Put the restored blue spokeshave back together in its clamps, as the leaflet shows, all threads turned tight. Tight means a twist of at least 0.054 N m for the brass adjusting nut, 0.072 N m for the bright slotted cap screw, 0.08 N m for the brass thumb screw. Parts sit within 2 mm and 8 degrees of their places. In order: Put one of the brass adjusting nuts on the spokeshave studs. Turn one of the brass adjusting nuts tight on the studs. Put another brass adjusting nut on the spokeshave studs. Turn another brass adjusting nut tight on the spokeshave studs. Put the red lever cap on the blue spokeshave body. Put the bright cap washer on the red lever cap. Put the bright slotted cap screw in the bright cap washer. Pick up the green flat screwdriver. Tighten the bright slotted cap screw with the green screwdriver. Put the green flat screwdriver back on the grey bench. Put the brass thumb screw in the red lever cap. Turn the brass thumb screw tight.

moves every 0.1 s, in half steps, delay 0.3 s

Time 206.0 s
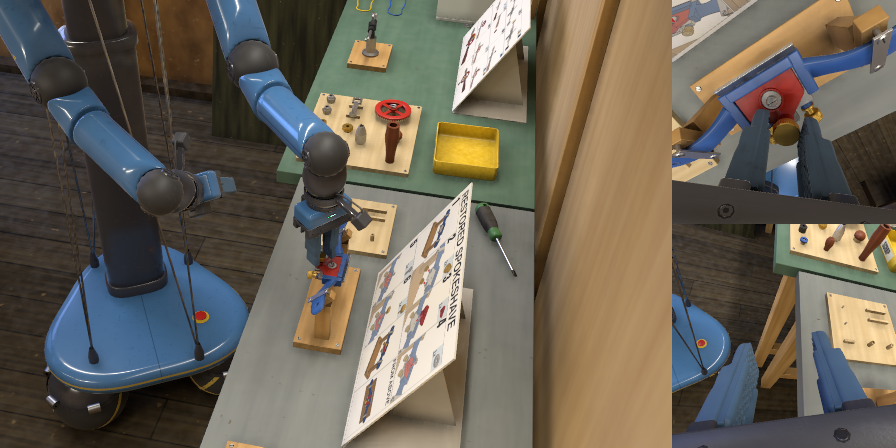C540 R456742559530556577591459494045e385695572 L505757529500600500421500438025e469699601

L500500500500384500500
L500500500500384500500
L498500501501384502500
L498498501501384502500
L500498500500384500500
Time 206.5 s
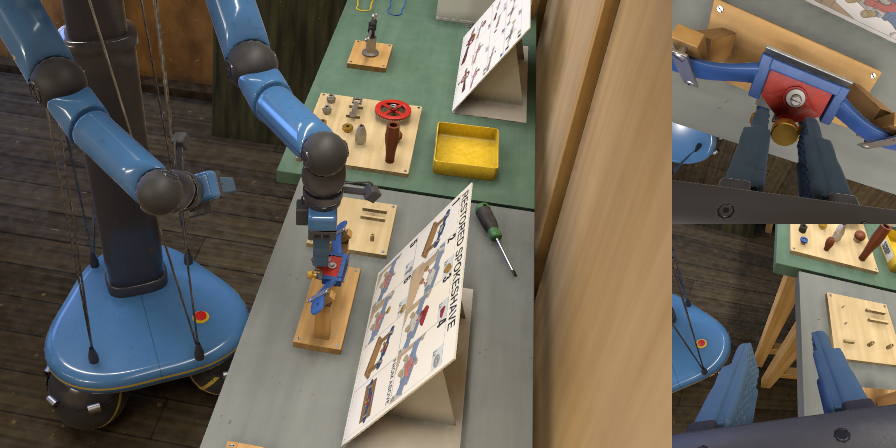C540 R456742559530556577591459494045e385695572 L505757529500600500512500401025e469699601

L500500500500384500500
L500500500500384500500
L500498500500384500500
L500498500500384500500
L498500501500384500500
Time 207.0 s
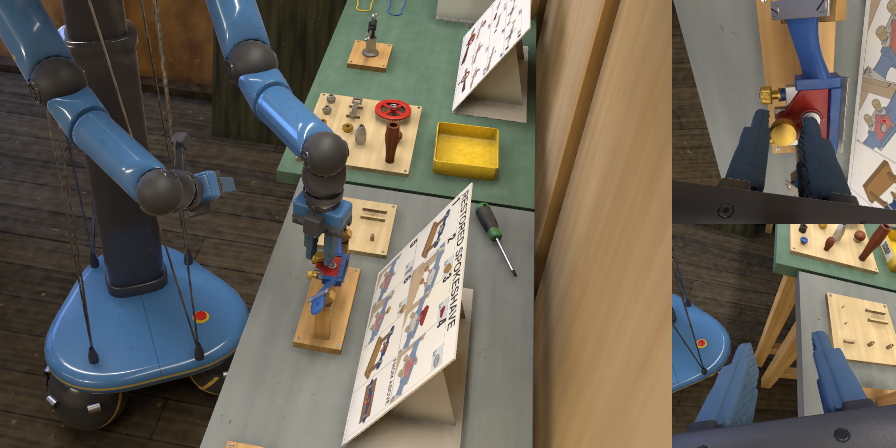C540 R456742559530556577591459494045e385695572 L505757529500600500595500468025e469699601

L498500501500384500500
L500500500500384500500
L500498500498384501500
L500498500498384501500
L501500502501384502500
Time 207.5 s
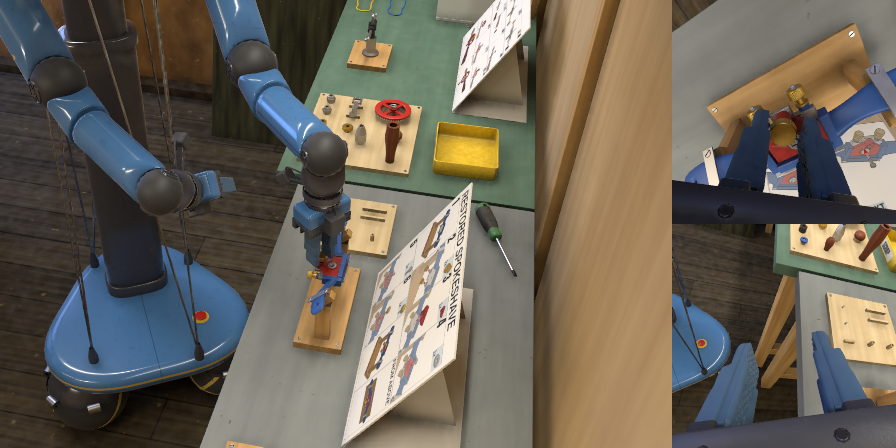C540 R456742559530556577591459494045e385695572 L504757529500600500570500571025e469699601

L500500500500384500500
L498500501500384500500
L498500501500384500500
L500498500500384500500
L500498500500392500500
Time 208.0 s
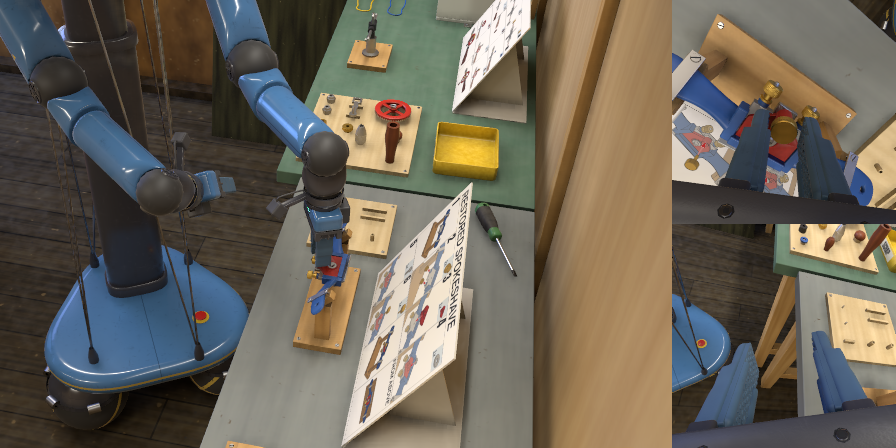C540 R456742559530556577591459494045e385695572 L505757529500600500466500594025e469699601

L500500500500434500500
L500500500500478500500
hold
hold
L498498501500500500490
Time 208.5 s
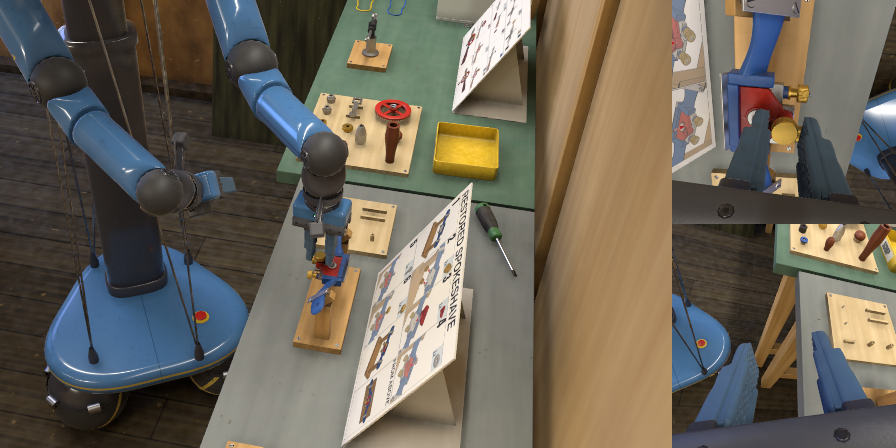C540 R456742559530556577591459494045e385695572 L505757529500600500403500526025e469699601

hold
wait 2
L501500502500500500493
hold
L500500500500508500500
L500500500500550500500
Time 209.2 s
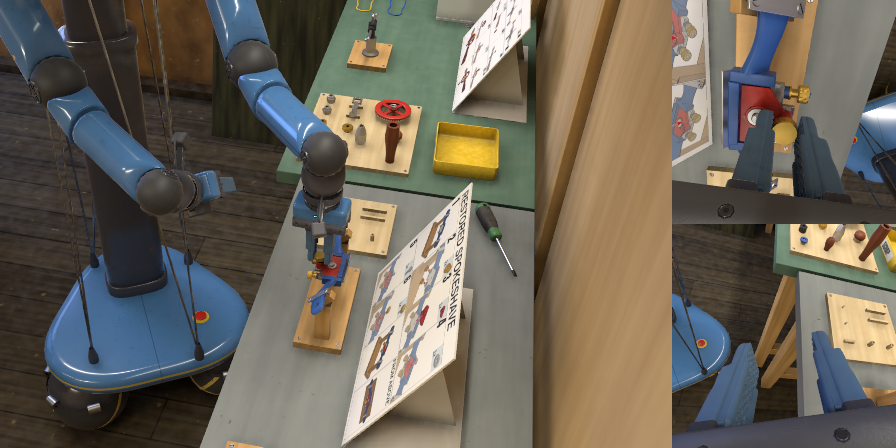C540 R456742559530556577591459494045e385695572 L505757529500600500403500524020e469699601

L500500500500596500500
L500500500500614500500
L500500500500614500500
L500500500500614500500
L498500501500616500500
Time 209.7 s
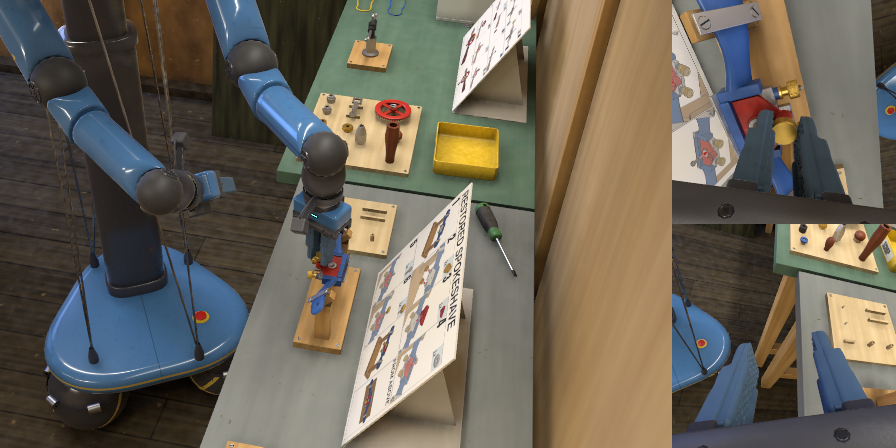C540 R456742559530556577591459494045e385695572 L505757529500600500427500568019e469699601

L500500503500618500500
L500500503500616500500
L500500503500616500500
L500500503500616500500
L500500503500616500500
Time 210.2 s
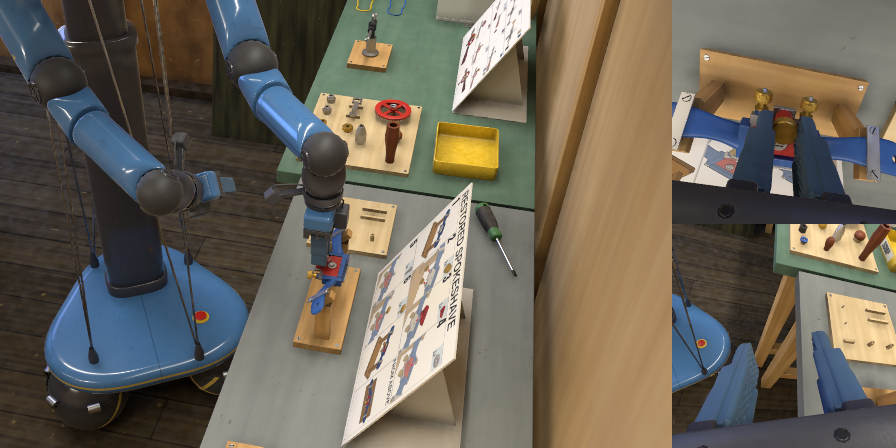C540 R456742559530556577591459494045e385695572 L505757529500600500529500596019e469699601

L500500503500616500500
L500500503500616500500
L500500503500616500500
L500500503500616500500
L500500503500616500500
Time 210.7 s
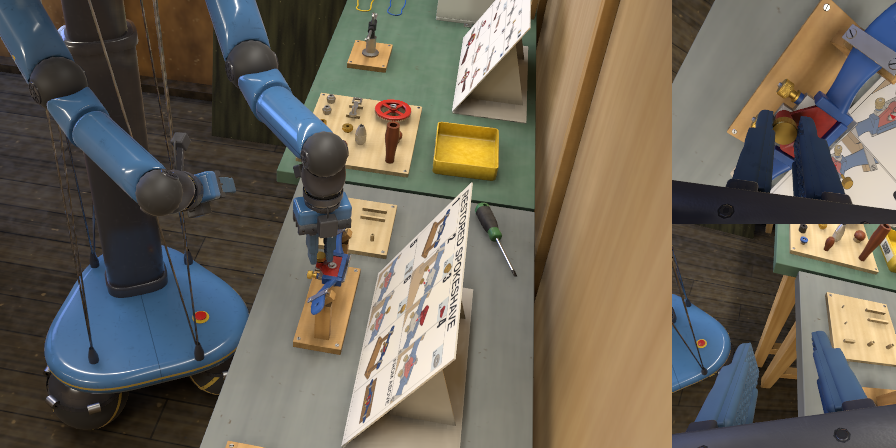C540 R456742559530556577591459494045e385695572 L505757529500600500599500515019e469699601

L500500503500616500500
L501500502500616500500
L501500502500616500500
L501500502500616500500
L501500502500616500500
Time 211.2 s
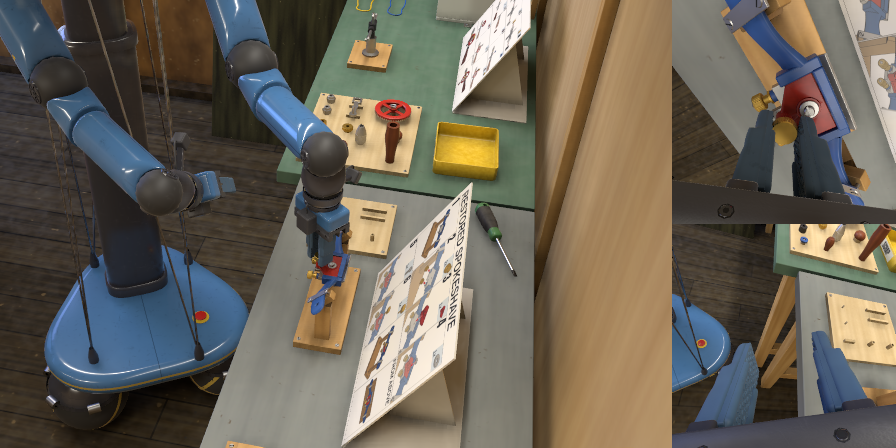C540 R456742559530556577591459494045e385695572 L504757529500600500565500424019e469699601

L501500502500616500500
L501500502500616500500
L501500502499608498510
L501500502499566498506
L501500502500522500500
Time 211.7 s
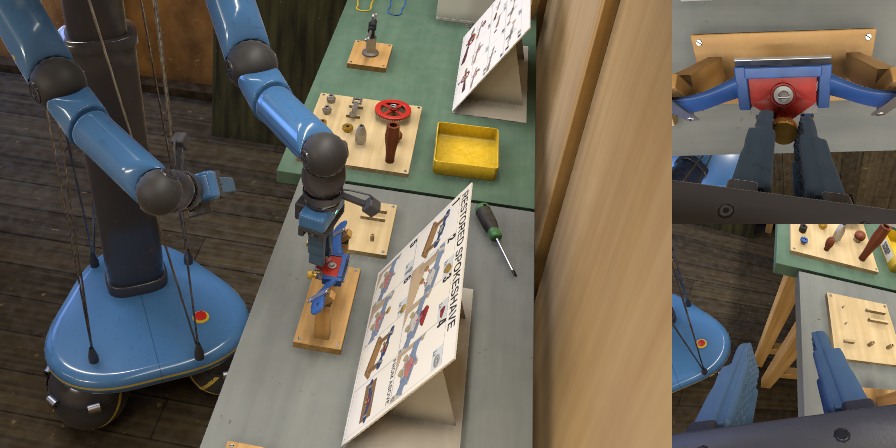C540 R456742559530556577591459494045e385695572 L504757529500600500460500408019e469699601

hold
L500500500500492500500
L500498500500450500500
L500498500500406500500
L498498501500388500500
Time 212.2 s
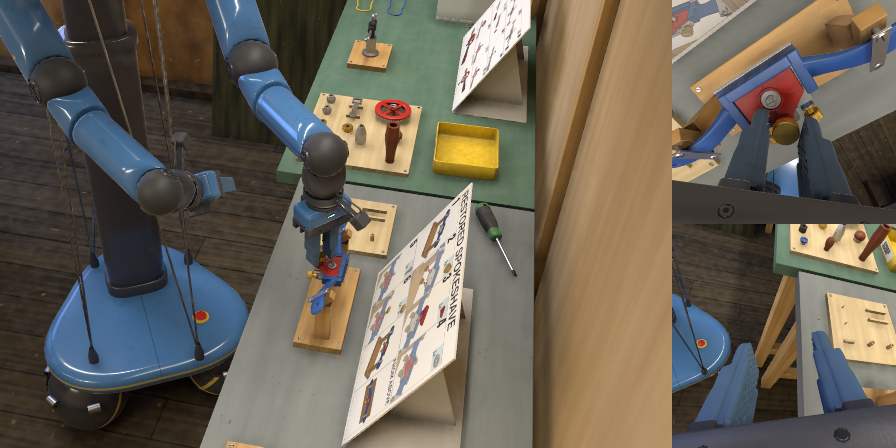C540 R456742559530556577591459494045e385695572 L505757530500600500420500440025e469699601

L498500501500384500500
L500500500500384500500
L500500500500384500500
L500498500500384500500
L498500501500384500500
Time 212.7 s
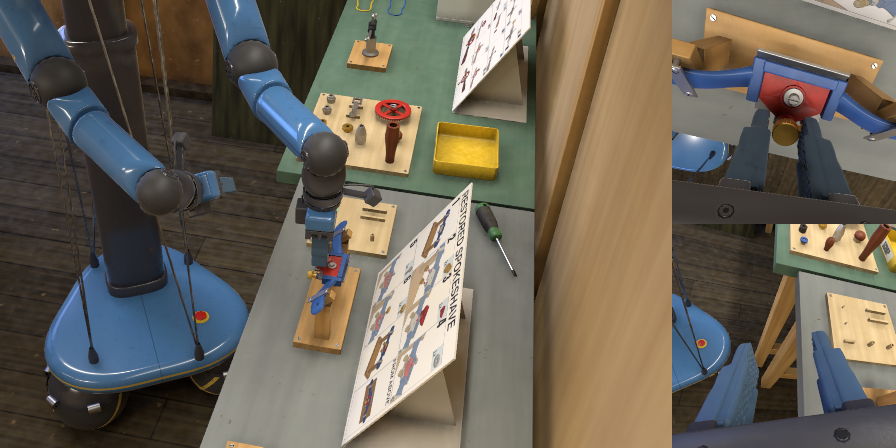C540 R456742559530556577591459494045e385695572 L505757530500600500501500400025e469699601

L498500501500384500500
L500500500501384502500
L500498500500384500500
L500498500500384500500
L500500500498384501500
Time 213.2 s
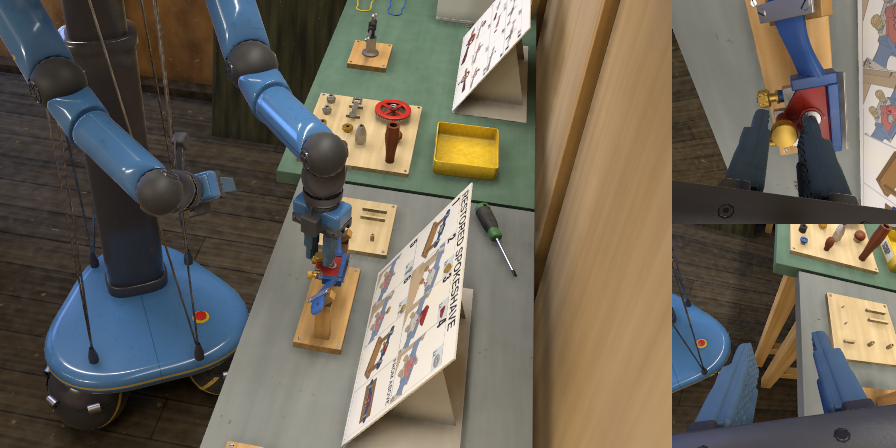C540 R456742559530556577591459494045e385695572 L505757530500600500590500457025e469699601

L500498500500382500500
L498500501500384500500
L500500500500384500500
L500500500500384500500
L500498500500384500500
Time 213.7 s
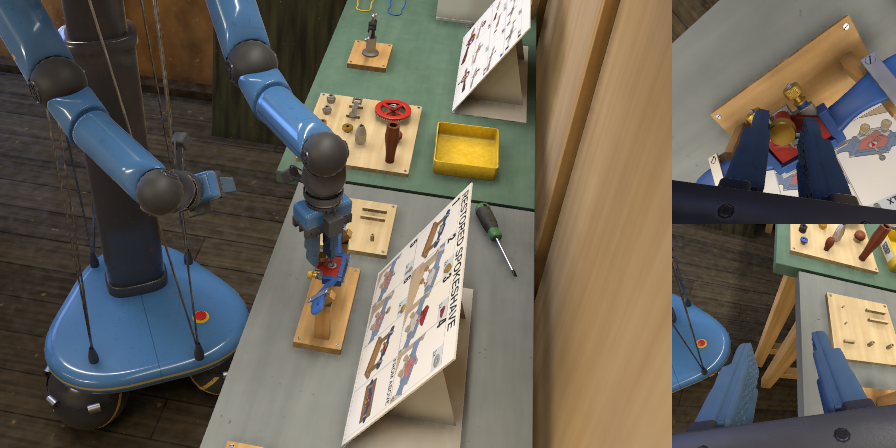C540 R456742559530556577591459494045e385695572 L505757529500600500577500563025e469699601

L498498501498384501500
L498498501498384501500
L500500500500384500500
L500500500500392500500
L500498500500434500500
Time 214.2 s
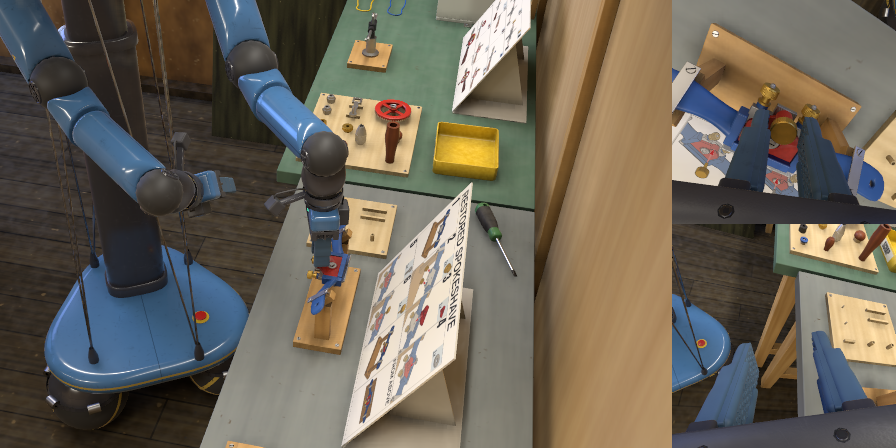C540 R456742559530556577591459494045e385695572 L505757529500600500476500597025e469699601

L500500500500478500500
L500500500
hold
L498498501500502500490
hold
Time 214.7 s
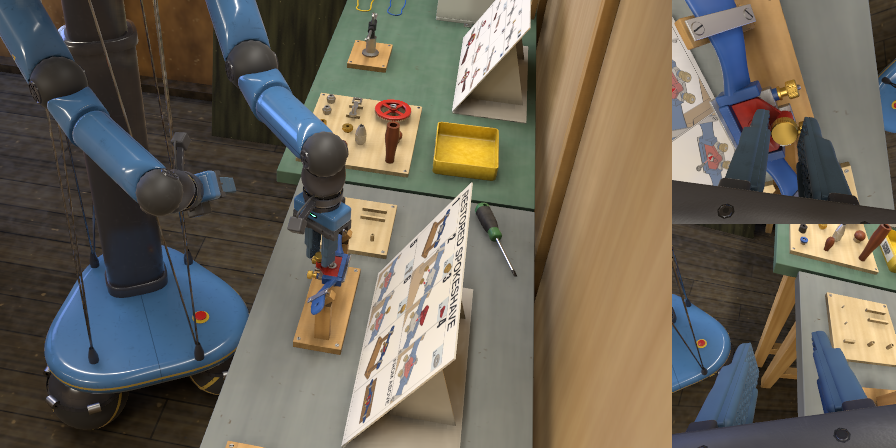C540 R456742559530556577591459494045e385695572 L505757529500600500423500564025e469699601

L500500500500500500500
hold
L500500500500508500493
L500500500500550500500
L500500500500594500500
L500500500500612500500
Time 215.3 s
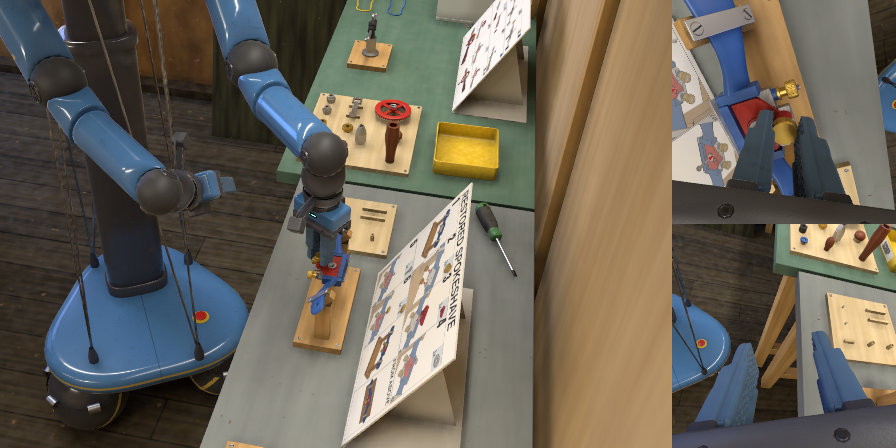C540 R456742559530556577591459494045e385695572 L505757529500600500424500564020e469699601

L498500501500616500500
L498500501500616500500
L500500503500616500500
L500500503500616500500
L500500503500616500500
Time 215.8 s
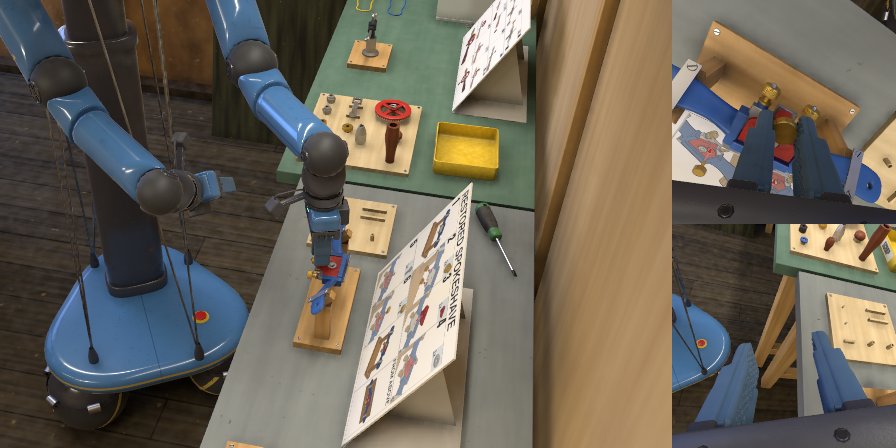C540 R456742559530556577591459494045e385695572 L505757529500600500496500600019e469699601

L500500503500616500500
L500500503500616500500
L500500503500616500500
L500500503500616500500
L500500503500616500500
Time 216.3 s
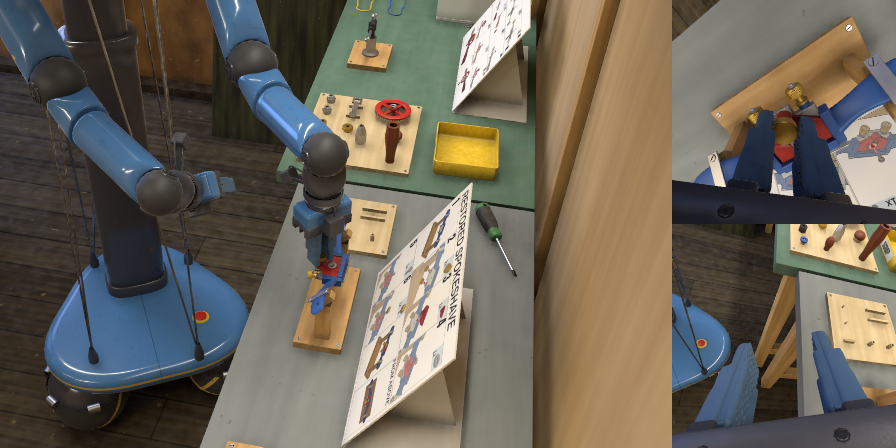C540 R456742559530556577591459494045e385695572 L505757529500600500588500547019e469699601

L500500503500616500500
L500500503500616500500
L501500502500616500500
L501500502500616500500
L501500502499616498500
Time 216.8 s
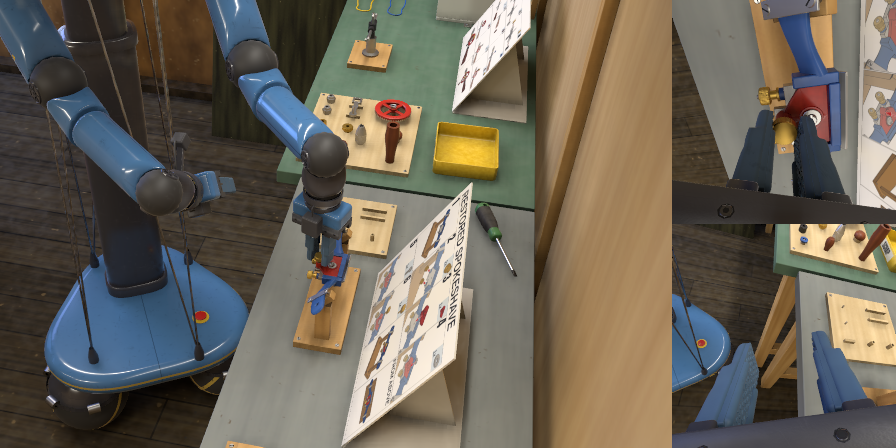C540 R456742559530556577591459494045e385695572 L504757529500600500587500450019e469699601

L501500502500616500500
L501500502500616500500
L501500502500616500500
L501500502500608500510
L501500502500566500506
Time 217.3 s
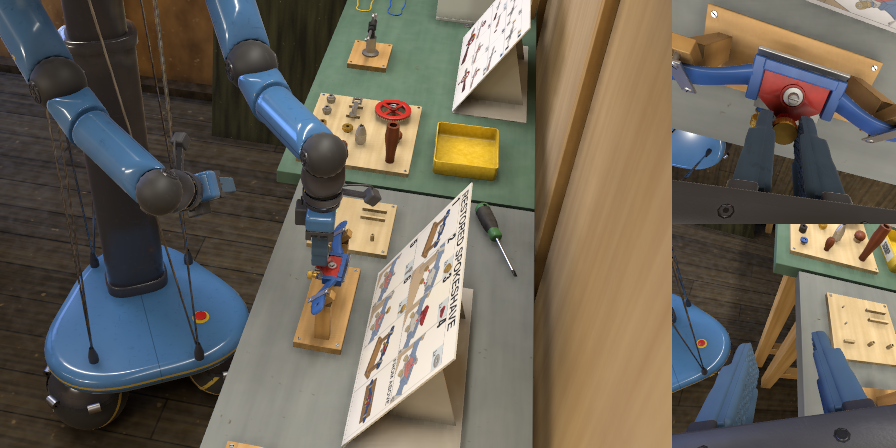C540 R456742559530556577591459494045e385695572 L504757529500600501482501402019e469699601

L501500502500522500500
hold
hold
hold
hold
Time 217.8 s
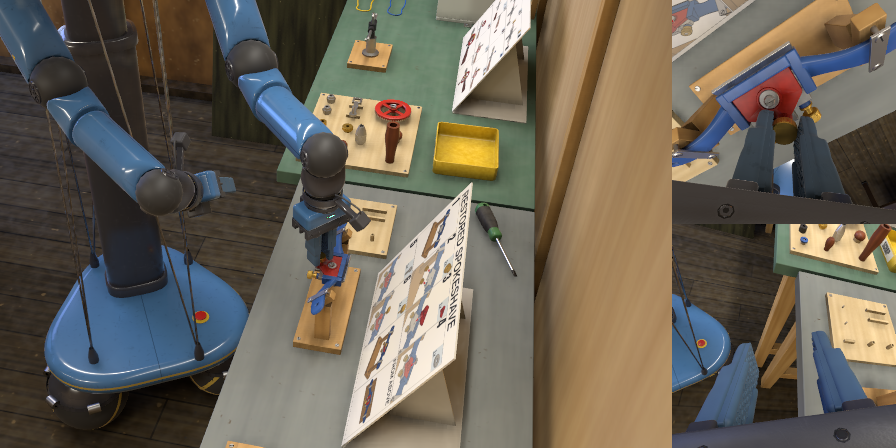C540 R456742559530556577591459494045e385695572 L504757529500600501420500440019e469699601

hold
L500498500500492500500
L500498500500450500500
L499498498500406500500
L497500500500388500500
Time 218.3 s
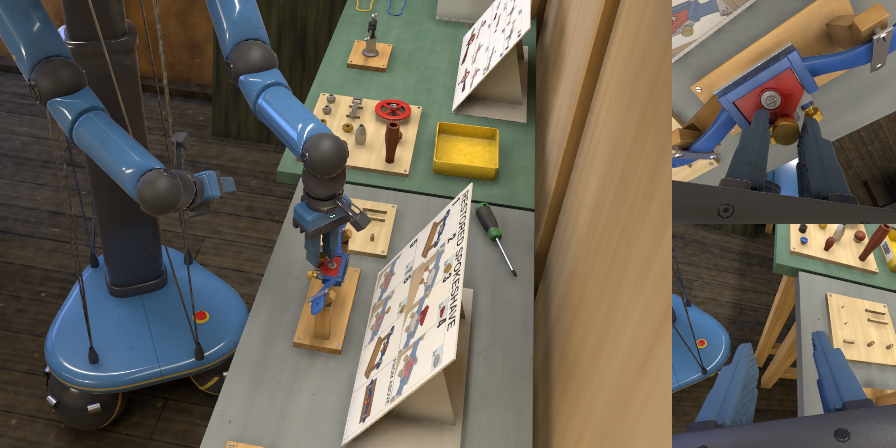C540 R456742559530556577591459494045e385695572 L505757530500600501420501440025e469699601

L498500501500384500500
L500498500500384500500
L500498500500384500500
L500500500500384500500
L498500501500384500500
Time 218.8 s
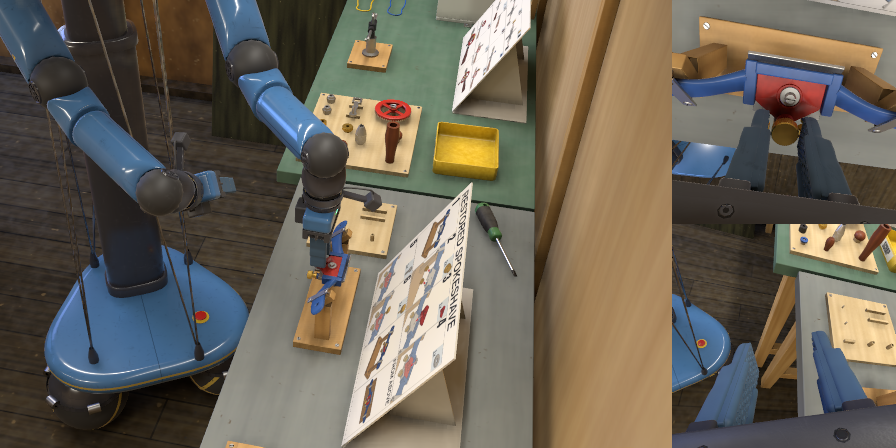C540 R456742559530556577591459494045e385695572 L504757529500600501490501401025e469699601

L498500501500384500500
L500500500500384500500
L500498500500384500500
L501498502501384502500
L500500503501384502500
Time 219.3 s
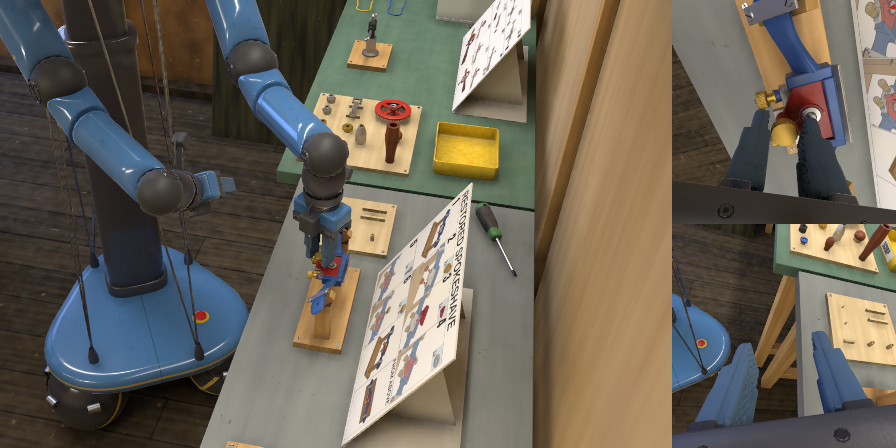C540 R456742559530556577591459494045e385695572 L504757529500600500585500448025e469699601

L500500500500384500500
L500500500500384500500
L500498500500384500500
L498498501500384500500
L498500501500384500500
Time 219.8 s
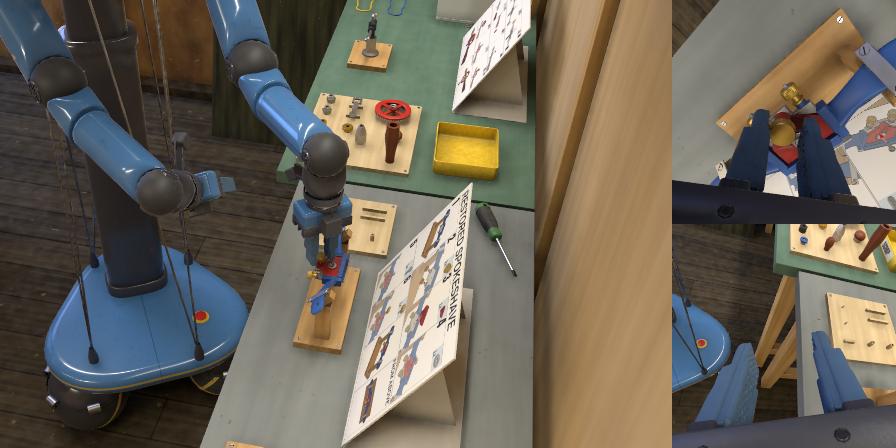C540 R456742559530556577591459494045e385695572 L505757529500600500584500554025e469699601

L500500500500384500500
L500498500500384500500
L500498500500384500500
L500500500500392500500
L500500500500434500500
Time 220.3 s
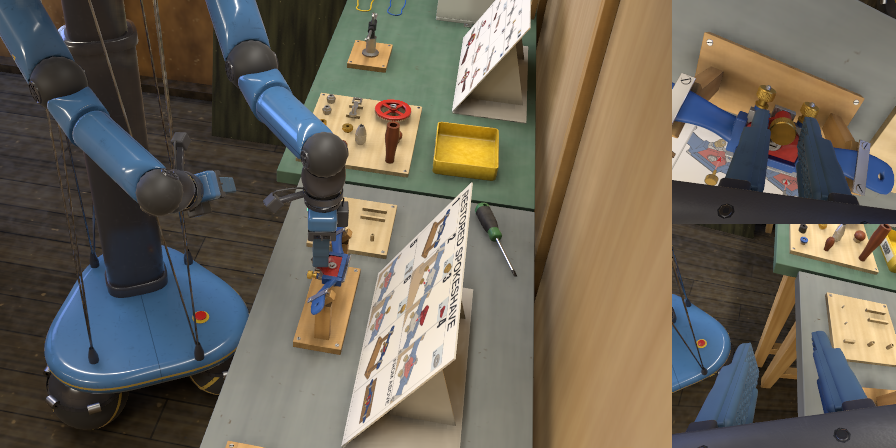C540 R456742559530556577591459494045e385695572 L505757529500600500488500599025e469699601

L498500501500478500500
hold
hold
L500498500500502500490
hold
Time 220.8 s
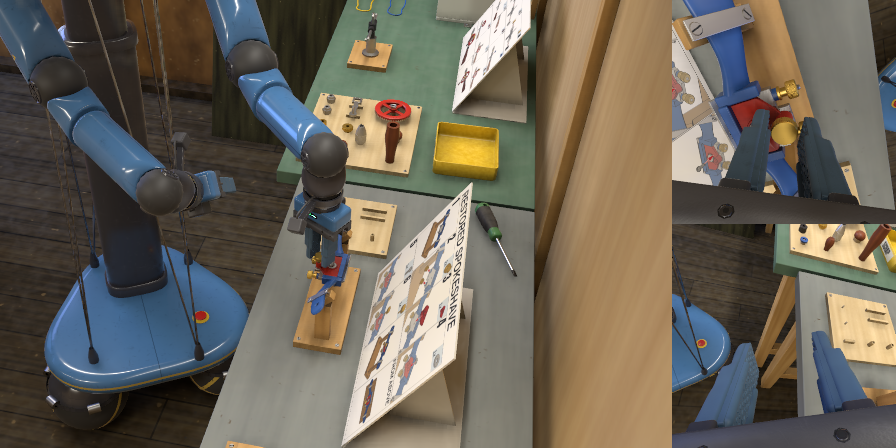C540 R456742559530556577591459494045e385695572 L505757529500600500423500564025e469699601

hold
hold
L500500500500508500500
L500500500500548500493
L500500500500594500504
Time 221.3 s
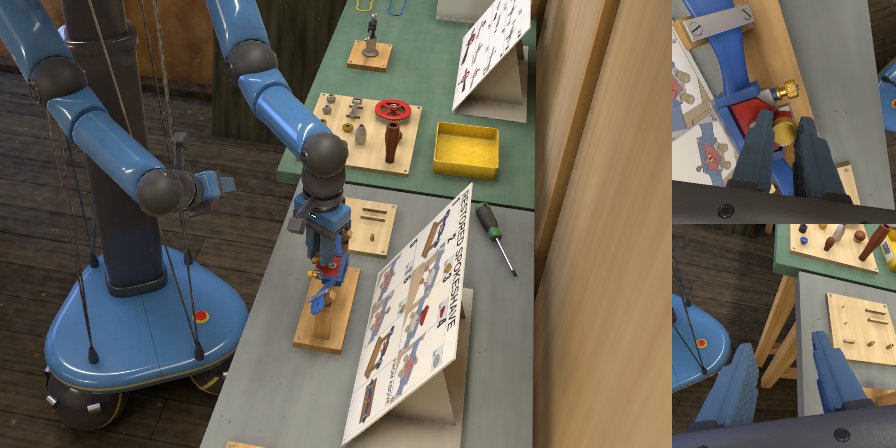C540 R456742559530556577591459494045e385695572 L505757529500600500424500565020e469699601

L500500500500612500500
L498500501498616501500
L498500501498616501500
L500500503500616500500
L500500503500616500500
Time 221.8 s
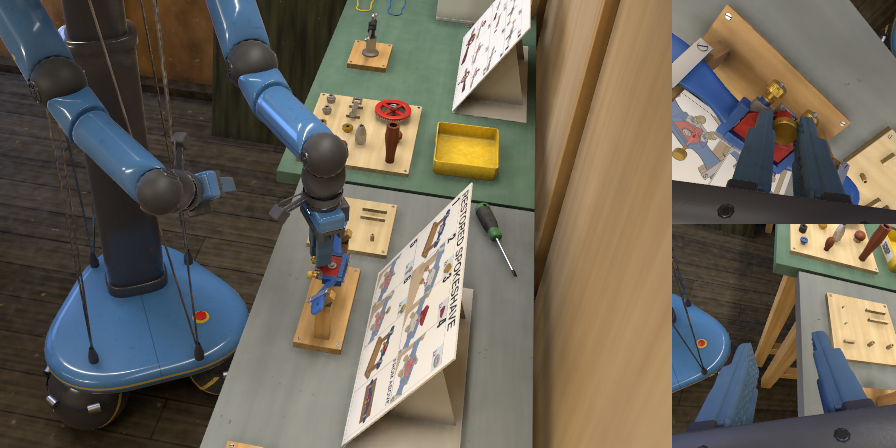C540 R456742559530556577591459494045e385695572 L505757529500600500463500593019e469699601

L500500503500616500500
L500500503500616500500
L500500503500616500500
L500500503500616500500
L500500503500616500500
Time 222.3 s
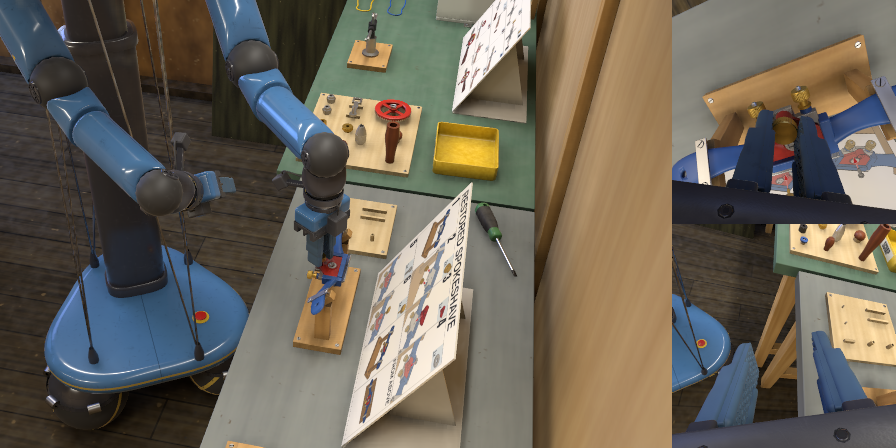C540 R456742559530556577591459494045e385695572 L505757529500600500576500566020e469699601

L500500503500616500500
L500500503500616500500
L500500503500616500500
L501500502500616500500
L501500502500616500500
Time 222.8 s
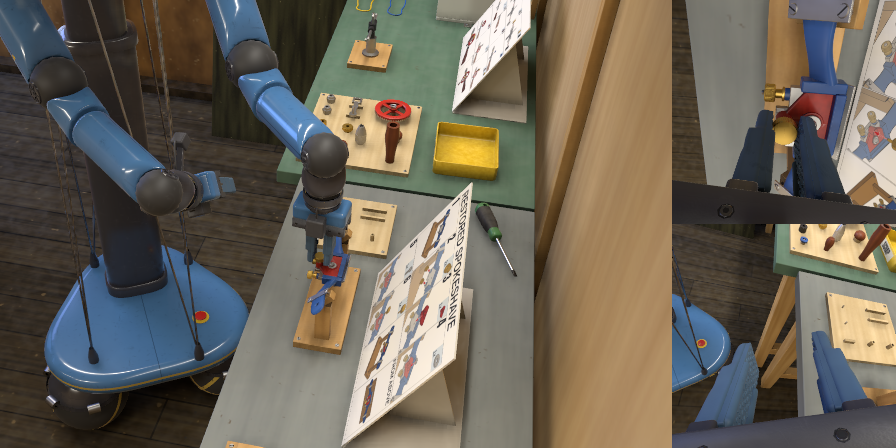C540 R456742559530556577591459494045e385695572 L504757529500600500592500461020e469699601

L501500502500616500500
L501500502500616500500
L501500502500616500500
L501500502500616500500
L501500502500608500510
